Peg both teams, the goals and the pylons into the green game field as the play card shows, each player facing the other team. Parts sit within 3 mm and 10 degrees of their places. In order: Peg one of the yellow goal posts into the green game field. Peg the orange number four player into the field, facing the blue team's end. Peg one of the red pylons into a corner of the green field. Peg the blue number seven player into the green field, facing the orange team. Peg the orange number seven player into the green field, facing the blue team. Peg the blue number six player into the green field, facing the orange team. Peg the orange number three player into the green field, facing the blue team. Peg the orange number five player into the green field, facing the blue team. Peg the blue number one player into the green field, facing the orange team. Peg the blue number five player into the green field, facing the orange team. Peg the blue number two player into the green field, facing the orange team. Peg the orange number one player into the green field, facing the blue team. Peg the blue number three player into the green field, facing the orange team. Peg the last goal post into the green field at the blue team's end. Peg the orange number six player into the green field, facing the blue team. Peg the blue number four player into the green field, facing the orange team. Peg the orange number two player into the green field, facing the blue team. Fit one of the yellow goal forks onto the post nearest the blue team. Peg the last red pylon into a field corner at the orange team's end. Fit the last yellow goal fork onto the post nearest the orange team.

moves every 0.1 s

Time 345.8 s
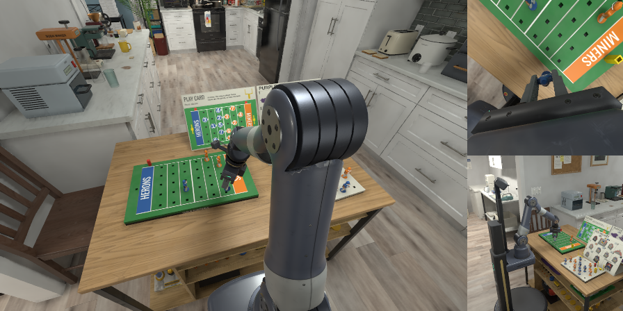C544 R491648359474597505523501597029e524535295 E486544

R435500497500482503500
R436500497500483503500
R436502497500483504500
R437506497500484504500
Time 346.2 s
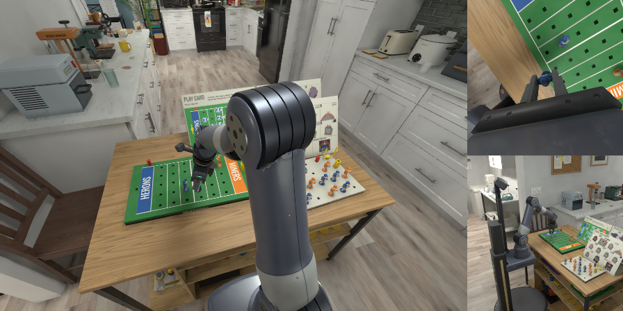C544 R463648358471596498497502600029e513539301 E486544

R441514498501486504500
R446522498501488504500
R461527498500491503500
R478529500500493502500
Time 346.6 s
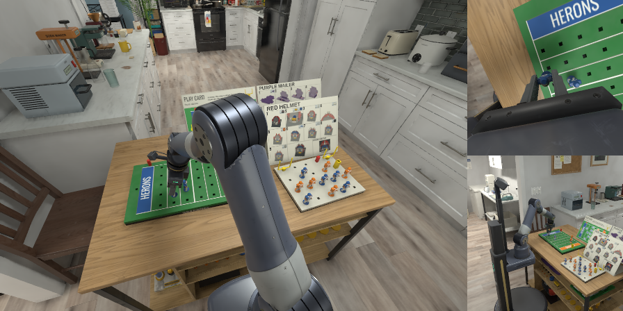C544 R442657356468594492479501598029e500547308 E486544

R491523501501496502500
R499514500
R501506500
R501501500
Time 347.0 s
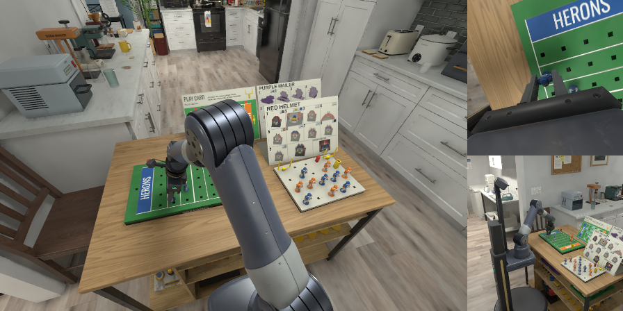C544 R439664356467594492475500597029e497551311 E486544

hold
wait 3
R502499500
R503499500
hold
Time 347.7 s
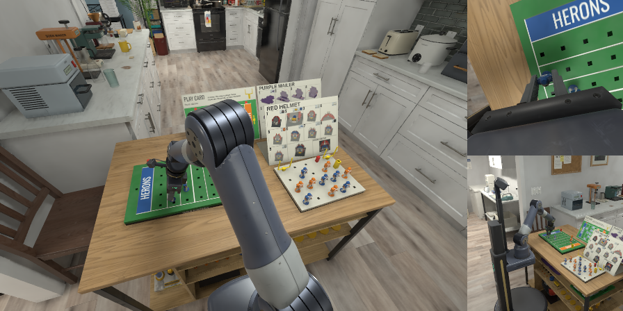C544 R439664357467594492475500597029e497551311 E486544

hold
hold
R500502500
R500504501501500499500
R500506501
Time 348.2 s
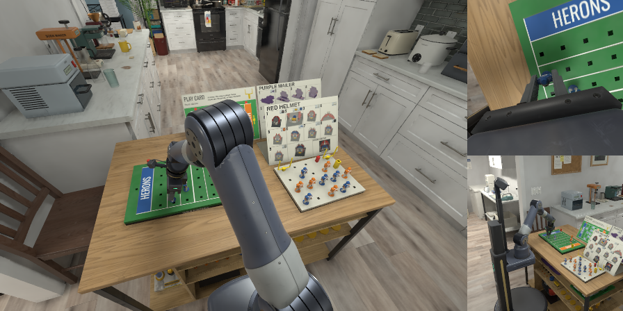C544 R439665357467594492475499597029e497551312 E486544

R501507500
R501508499
R501507499
R501506499
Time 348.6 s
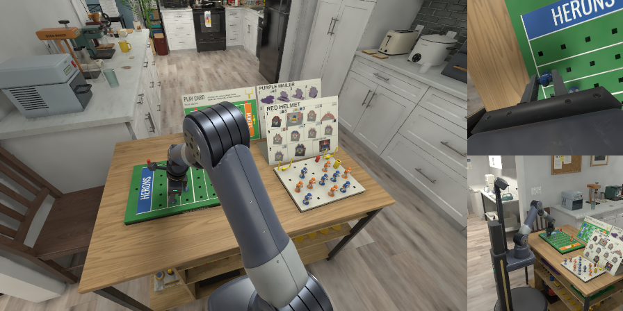C544 R439668357468594492475499597029e495553313 E486544

R501505500
hold
hold
hold
R501500500500500500510
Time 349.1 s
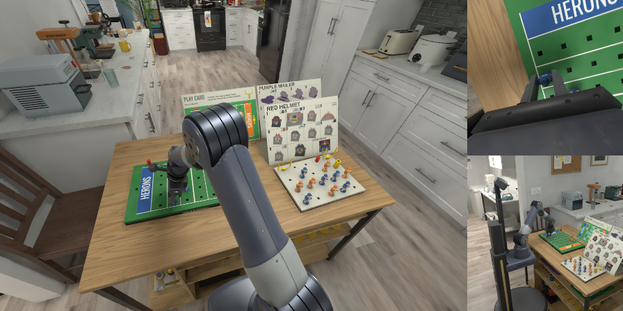C544 R439670357468594492475499597029e495554314 E486544

hold
hold
R501499499
hold
hold
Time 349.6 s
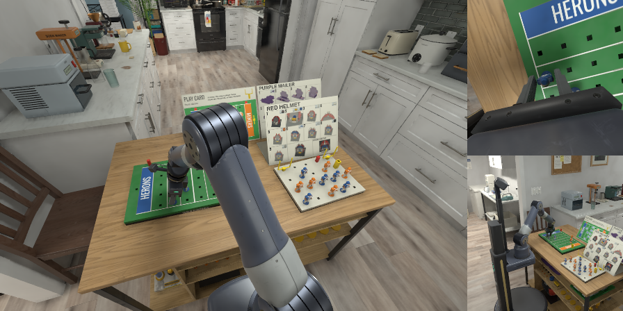C544 R439670357468594492475499597039e495554314 E486544

hold
R501493499
R502486500
R508476500
R516470501500500499500
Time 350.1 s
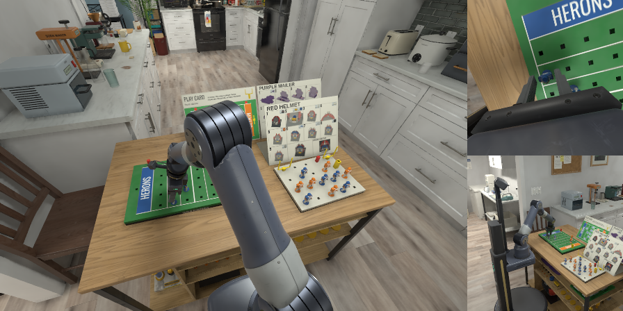C544 R440665357468594492475499597039e497551311 E486544

R535476504501499499500
R552488506501499499495
R562496507500499498500
R562499507500499498500
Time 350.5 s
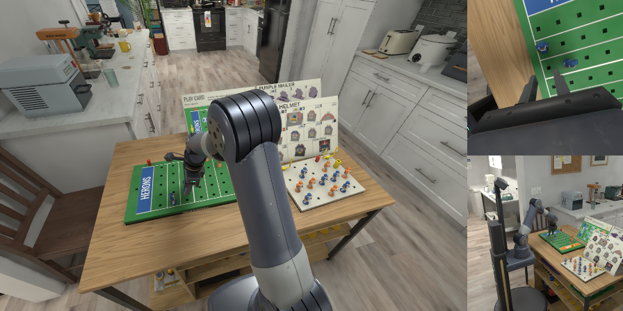C544 R459658360470595493474499597034e508545309 E486544

R563500507501499497500
R563500507501499497500
R563500507501499497500
R562500508500499497500
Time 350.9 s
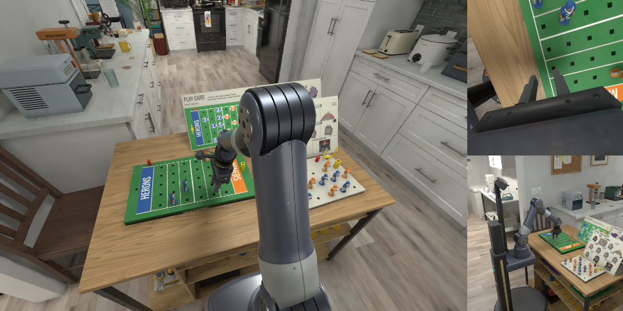C544 R486658363473596494473499596034e520542308 E486544

R562500507500498497500
R563501507501498497500
R562501507501499497500
R563500508501499496500
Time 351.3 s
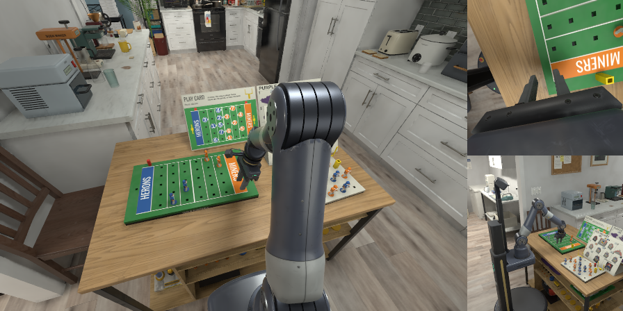C544 R513658366476597494471499596034e530541309 E486544

R563500508
R563500507500499497500
R563500508500499497500
R562500508501499497500
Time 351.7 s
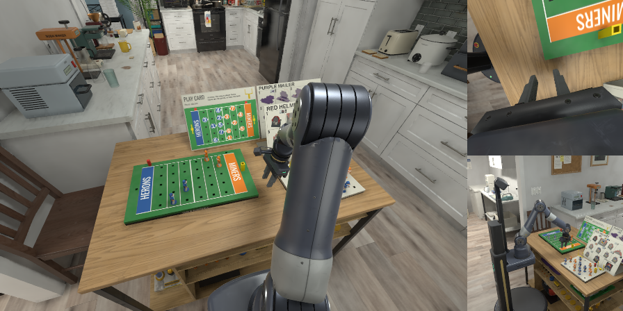C544 R539658370479598494470500595034e541543311 E486544

R561501507501499497500
R560501507501499497500
R553501506
R543502505500499498500
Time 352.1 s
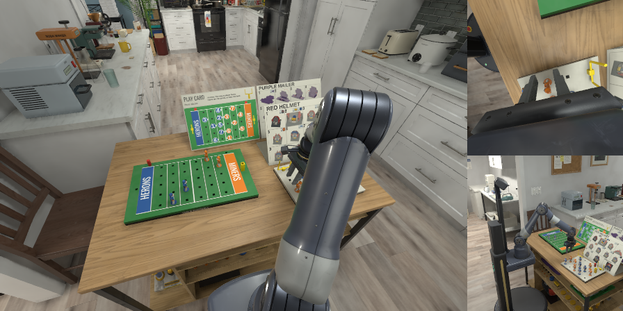C544 R562658373482598495468499595034e552547314 E486544

R529503503
R517504502
R507503501
hold
